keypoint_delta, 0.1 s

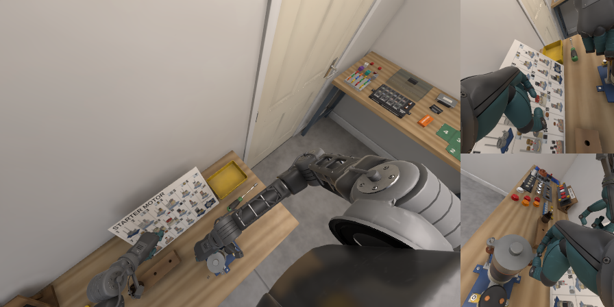R -86 829 -50, 4 100 -6, -88 0 -48, 3, tips 18 34 105, 18 60 108, 6 44 70, -10 41 62. L -287 794 -23, 0 100 0, -36 0 -93, 13, tips 17 -27 106, 18 -67 108, 6 -44 74, -10 -40 66. Base. Camera 1026, 0 90 43, 100 0 0

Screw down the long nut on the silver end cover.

R500500500503499502495499498t493500500i506500500m500500500r500500500 L500500500498500496502500504t500500500i500500500m500500500r500500499 B500500500
